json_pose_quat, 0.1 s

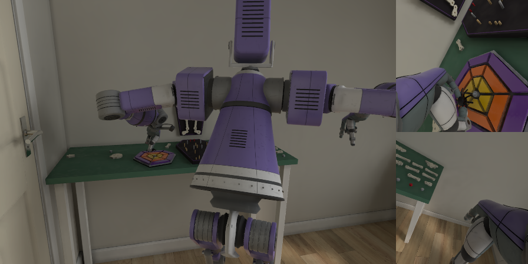R 360 -406 162, 0 0 -100, 98 17 0, 72, tips 15 -12 123, 15 106 124, 6 44 74, -10 40 66. L 253 489 46, -24 30 -92, -93 -33 14, 11, tips 17 -28 107, 18 -64 107, 6 -45 63, -10 -43 56. Base. Camera -877 -96 469, 93 27 -25, 29 -96 1
{"right": {"position": [0.360, -0.406, 0.162], "rotation": [0.002, 0.642, 0.766, 0.000], "gripper": 0.072, "thumb": [0.015, -0.012, 0.123], "index": [0.015, 0.106, 0.124], "middle": [0.006, 0.044, 0.074], "ring": [-0.010, 0.040, 0.066]}, "left": {"position": [0.253, 0.489, 0.046], "rotation": [0.049, -0.792, 0.578, 0.190], "gripper": 0.011, "thumb": [0.017, -0.028, 0.107], "index": [0.018, -0.064, 0.107], "middle": [0.006, -0.045, 0.063], "ring": [-0.010, -0.043, 0.056]}, "base": [0.000, 0.000, 0.000]}

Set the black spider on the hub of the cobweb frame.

{"right": {"position": [0.360, -0.406, 0.161], "rotation": [0.001, 0.642, 0.766, 0.001], "middle": [0.006, 0.043, 0.075]}, "left": {"position": [0.264, 0.478, 0.036], "rotation": [0.041, -0.801, 0.565, 0.191], "gripper": 0.000, "thumb": [0.018, -0.035, 0.104], "index": [0.019, -0.056, 0.103]}}
